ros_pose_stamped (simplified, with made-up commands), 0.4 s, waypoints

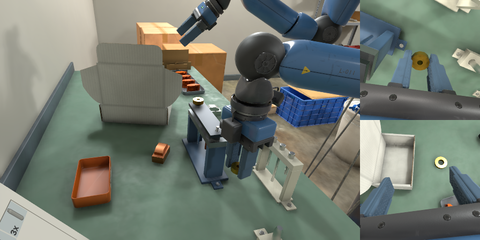R 608 -298 267, 72 -6 -69, 8 -98 17, 94. L 505 178 90, -1 0 -100, -44 90 0, 28. Base. Camera 646 540 399, -4 -87 -49, -100 3 3
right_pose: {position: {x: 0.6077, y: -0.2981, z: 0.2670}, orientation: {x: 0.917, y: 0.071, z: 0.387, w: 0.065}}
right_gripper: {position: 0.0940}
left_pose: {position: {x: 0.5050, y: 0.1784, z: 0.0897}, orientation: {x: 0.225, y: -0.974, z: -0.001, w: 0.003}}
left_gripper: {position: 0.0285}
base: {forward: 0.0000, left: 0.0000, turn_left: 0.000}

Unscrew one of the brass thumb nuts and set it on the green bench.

right_pose: {position: {x: 0.6077, y: -0.2983, z: 0.2666}, orientation: {x: 0.917, y: 0.071, z: 0.387, w: 0.065}}
left_pose: {position: {x: 0.5002, y: 0.1855, z: 0.0369}, orientation: {x: -0.162, y: -0.987, z: -0.001, w: 0.001}}
left_gripper: {position: 0.0225}
